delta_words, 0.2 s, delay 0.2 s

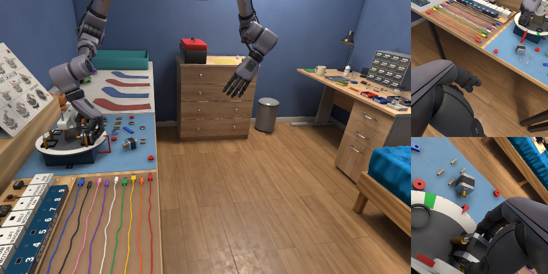R -424 457 859, -23 95 -21, 95 26 14, 35, tips 15 21 124, 23 71 126, 5 71 125, -12 42 56, -28 40 51. L 130 300 1084, -36 81 47, 39 -32 86, 96, tips 15 12 123, 26 -105 124, 5 -106 125, -16 -106 122, -40 -102 103. Base. Camera 568, 2 46 89, 100 -5 0

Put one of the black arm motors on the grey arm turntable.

R down 5 tipaway 0 open 1t500499500i500501500m500501500r500500500l500499500 L right 0 B500500500
